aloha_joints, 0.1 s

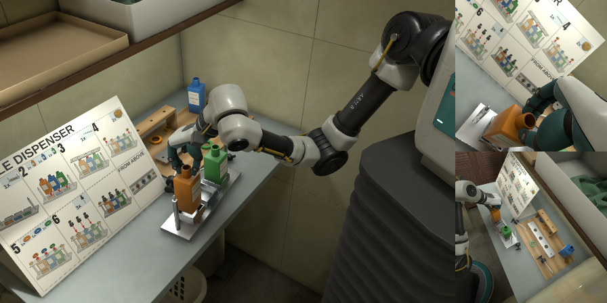R joints 14 14 114 -13 -102 44, 446 -360 173, 1 3 -100, 65 -76 -2, 16, tips 15 29 124, 23 62 125, 7 58 125, -10 43 56, -22 41 51. Torso joints 449. Base. Camera 655 328 808, -33 -70 -63, -91 42 0
[0.246, 0.238, 1.985, -0.224, -1.783, 0.775, 0.17, 0.015, 0.029, 0.124, 0.023, 0.062, 0.125, 0.007, 0.058, 0.125, -0.010, 0.043, 0.056, -0.022, 0.041, 0.051, 0.449, 0.000, 0.000, 0.000]

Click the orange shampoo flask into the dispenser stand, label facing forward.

[0.238, 0.238, 1.982, -0.223, -1.773, 0.779, 0.01, 0.015, 0.038, 0.122, 0.022, 0.056, 0.124, 0.007, 0.055, 0.124, -0.010, 0.043, 0.056, -0.021, 0.040, 0.052, 0.449, 0.000, 0.000, 0.000]
